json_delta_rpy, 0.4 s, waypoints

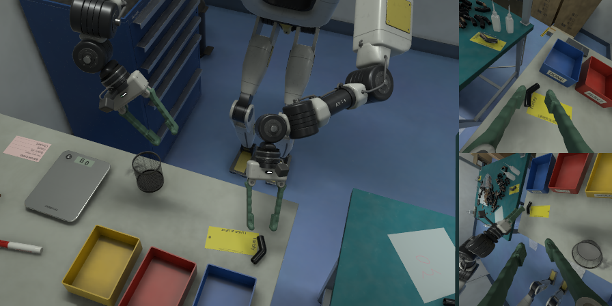R 789 -117 261, 8 65 -76, 42 -71 -57, 42. L 856 173 94, 69 18 -70, 37 -92 13, 42. Camera 1388 245 1042, -60 -19 -78, -33 94 2

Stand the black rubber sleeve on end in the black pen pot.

{"right": {"position": {"x": -7.4, "y": -21.3, "z": 12.4}, "rotation": {"roll": -3.7, "pitch": 3.5, "yaw": 4.6}}, "left": {"position": {"x": 5.8, "y": 8.0, "z": -42.4}, "rotation": {"roll": 6.5, "pitch": 3.2, "yaw": 7.9}}}
